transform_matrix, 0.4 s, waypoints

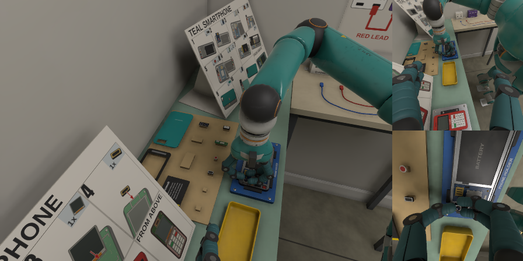R 429 -153 20, -1 1 -100, -99 -16 0, 3, tips 0 -11 130, 12 7 130, -12 11 132. L 387 122 217, -12 -85 -51, -97 20 -11, 126, tips 0 75 145, 12 -74 147, -12 -74 147. Camera 430 236 536, 23 -69 -68, -95 -30 -2
right matrix: 0.163 -0.987 -0.006 0.429 -0.987 -0.163 0.008 -0.153 -0.009 0.004 -1.000 0.020; gripper: 0.003; thumb: 0.000 -0.011 0.130; index: 0.012 0.007 0.130; middle: -0.012 0.011 0.132
left matrix: -0.198 -0.973 -0.118 0.387 -0.479 0.201 -0.854 0.122 0.855 -0.112 -0.506 0.217; gripper: 0.126; thumb: 0.000 0.075 0.145; index: 0.012 -0.074 0.147; middle: -0.012 -0.074 0.147

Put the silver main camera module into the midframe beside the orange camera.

right matrix: 0.164 -0.987 -0.004 0.430 -0.986 -0.164 0.009 -0.153 -0.009 0.003 -1.000 0.019; gripper: 0.004; thumb: 0.000 -0.013 0.130; index: 0.012 0.008 0.130; middle: -0.012 0.012 0.131
